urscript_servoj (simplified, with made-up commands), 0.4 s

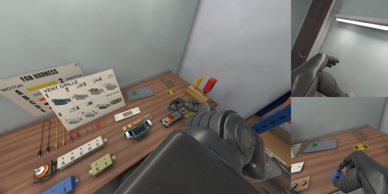R joints -53 24 47 119 81 -38 19, 233 -467 84, 48 51 -71, 73 -68 0, 10, tips 15 30 124, 16 63 125, 7 45 63, -10 43 56, -22 42 51. L joints 65 35 -4 138 19 -110 90, 431 286 591, 89 -36 -28, -44 -84 -33, 96, tips 15 12 123, 21 -106 124, 4 -106 125, -13 -107 122, -28 -104 102. Torso joints 348. Base. Head -42 47. Camera 52 -55 640, 50 -46 -74, -68 -74 1
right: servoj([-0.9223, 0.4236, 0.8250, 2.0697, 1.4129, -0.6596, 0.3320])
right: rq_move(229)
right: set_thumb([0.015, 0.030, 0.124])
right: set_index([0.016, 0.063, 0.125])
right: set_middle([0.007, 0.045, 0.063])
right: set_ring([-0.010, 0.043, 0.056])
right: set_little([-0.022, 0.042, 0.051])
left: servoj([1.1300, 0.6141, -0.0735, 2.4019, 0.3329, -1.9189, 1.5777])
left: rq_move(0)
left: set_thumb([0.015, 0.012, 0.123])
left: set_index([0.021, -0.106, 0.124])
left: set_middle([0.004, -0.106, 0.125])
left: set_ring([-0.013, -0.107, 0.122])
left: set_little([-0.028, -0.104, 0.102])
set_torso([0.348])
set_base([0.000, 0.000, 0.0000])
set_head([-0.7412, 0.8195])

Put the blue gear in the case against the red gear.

right: servoj([-0.9029, 0.2259, 0.9233, 2.0540, 1.5390, -0.8120, 0.0622])
right: rq_move(255)
right: set_thumb([0.016, 0.040, 0.122])
right: set_index([0.017, 0.055, 0.122])
right: set_middle([0.006, 0.045, 0.063])
left: servoj([1.1312, 0.6137, -0.0756, 2.3988, 0.3317, -1.9173, 1.5773])
set_base([0.000, 0.000, 0.0001])
set_head([-0.7401, 0.8195])
